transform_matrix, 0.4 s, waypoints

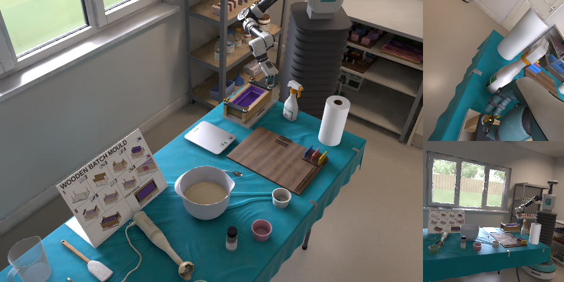R 389 -332 122, 0 1 -100, 74 67 0, 14, tips 15 32 124, 24 61 126, 6 62 126, -10 40 66, -21 39 60. Base. Camera 2297 -713 1434, -74 2 -67, 3 100 0
matrix: -0.669 0.743 0.002 0.389 0.743 0.669 0.005 -0.332 0.003 0.005 -1.000 0.122; gripper: 0.014; thumb: 0.015 0.032 0.124; index: 0.024 0.061 0.126; middle: 0.006 0.062 0.126; ring: -0.010 0.040 0.066; little: -0.021 0.039 0.060
base: 0.000 0.000 0.000

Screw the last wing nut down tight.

matrix: -0.395 0.919 0.002 0.390 0.919 0.395 0.002 -0.332 0.001 0.003 -1.000 0.121; gripper: 0.000; thumb: 0.015 0.039 0.122; index: 0.023 0.057 0.125; middle: 0.006 0.058 0.125; ring: -0.010 0.040 0.063; little: -0.021 0.039 0.057
